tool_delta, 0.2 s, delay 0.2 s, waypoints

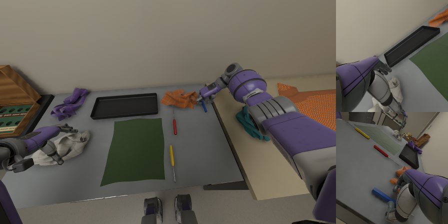R 216 522 430, 0 100 0, -99 0 -13, 16, tips 17 25 107, 17 69 107, 6 43 74, -10 40 66. L -379 416 140, 0 100 0, 9 0 -100, 96, tips 15 12 123, 21 -106 124, 4 -106 125, -13 -107 122. Base. Head -5 55. Camera 1341, 0 82 57, 100 0 0

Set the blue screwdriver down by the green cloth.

R500500518501499501499t500500500i500500500m500500501r500501500 L500500500500500500500 B500500500
